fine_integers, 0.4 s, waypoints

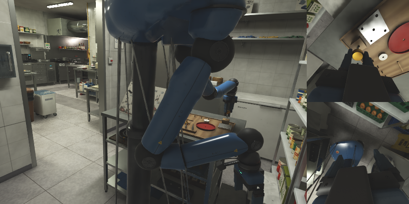R 269 -215 918, 15 0 -99, 8 -100 1, 94. L 527 608 981, 0 0 -100, -98 -18 0, 35. Base. Camera -78 -719 1383, 1 96 -26, 100 1 5
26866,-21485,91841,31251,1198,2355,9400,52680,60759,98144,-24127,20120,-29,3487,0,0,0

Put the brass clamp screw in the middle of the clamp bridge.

26850,-21514,91838,31258,1198,2362,9400,60692,58038,111218,-23876,19632,-292,10,10,-11,-3
